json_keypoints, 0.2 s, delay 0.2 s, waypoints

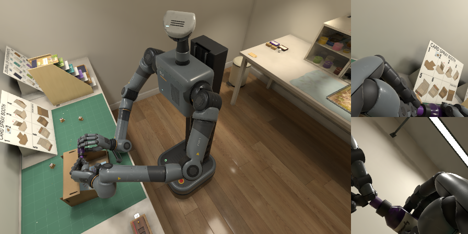R 625 -63 991, 96 -25 8, -8 3 100, 27, tips 16 23 123, 25 66 124, 6 66 124, -14 66 121. L 653 9 993, -22 -94 -26, -97 23 -1, 0, tips 14 -41 123, 24 -48 124, 6 -49 123, -13 -47 121. Base. Camera 518 627 1786, -36 -55 -75, -82 57 -2
{"right": {"points": [509.6, -32.4, 980.8, 627.0, -63.8, 967.3, 623.5, -62.2, 1013.8], "thumb": [15.8, 23.1, 123.4], "index": [25.3, 66.2, 124.3], "middle": [5.6, 66.3, 124.5], "ring": [-14.3, 66.1, 121.2]}, "left": {"points": [679.3, 121.4, 1024.6, 643.4, 10.9, 993.1, 662.9, 6.3, 993.3], "thumb": [13.6, -41.0, 122.7], "index": [23.5, -47.5, 124.0], "middle": [5.6, -48.9, 123.4], "ring": [-12.6, -47.5, 121.2]}, "base": [0.0, 0.0, 0.000]}

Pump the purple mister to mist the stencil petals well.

{"right": {"points": [510.1, -18.8, 983.5, 627.3, -47.8, 974.8, 625.4, -47.1, 1007.4], "thumb": [24.2, 57.4, 111.2], "index": [23.4, 48.5, 118.6], "middle": [5.6, 56.5, 120.6], "ring": [-14.3, 60.8, 119.5]}, "left": {"points": [679.7, 141.5, 1022.4, 642.9, 31.1, 991.4, 662.4, 26.4, 991.5], "thumb": [21.3, -71.8, 106.9], "index": [21.7, -28.9, 114.5], "middle": [5.6, -40.9, 119.1], "ring": [-13.0, -47.4, 121.2]}}
